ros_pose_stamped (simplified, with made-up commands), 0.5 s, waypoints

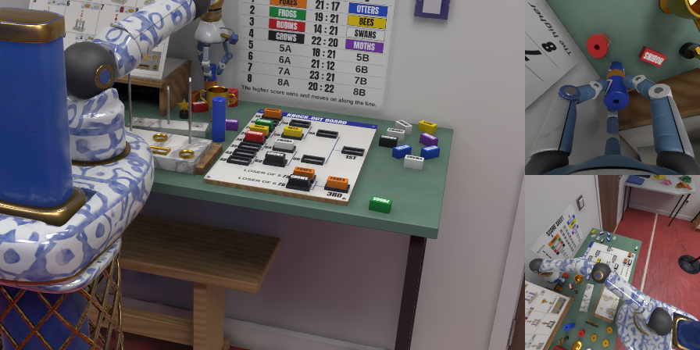R 716 -39 95, 10 -1 -100, -50 86 -6, 29, tips 0 -17 147, 22 13 149, -22 13 149. Base. Camera -1264 -698 764, 88 22 -43, 26 -96 4
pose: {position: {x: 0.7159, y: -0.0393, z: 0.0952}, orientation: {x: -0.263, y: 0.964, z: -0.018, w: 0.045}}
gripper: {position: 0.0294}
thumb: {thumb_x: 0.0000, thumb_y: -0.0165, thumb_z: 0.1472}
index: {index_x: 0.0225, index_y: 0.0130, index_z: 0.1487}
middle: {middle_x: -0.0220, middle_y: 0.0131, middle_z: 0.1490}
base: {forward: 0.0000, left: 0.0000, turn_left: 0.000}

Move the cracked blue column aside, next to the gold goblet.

pose: {position: {x: 0.7162, y: -0.0392, z: 0.1096}, orientation: {x: -0.263, y: 0.964, z: -0.019, w: 0.045}}
gripper: {position: 0.0131}
thumb: {thumb_x: 0.0000, thumb_y: -0.0088, thumb_z: 0.1432}
index: {index_x: 0.0177, index_y: 0.0099, index_z: 0.1475}
middle: {middle_x: -0.0172, middle_y: 0.0103, middle_z: 0.1478}
base: {forward: 0.0001, left: 0.0000, turn_left: 0.000}
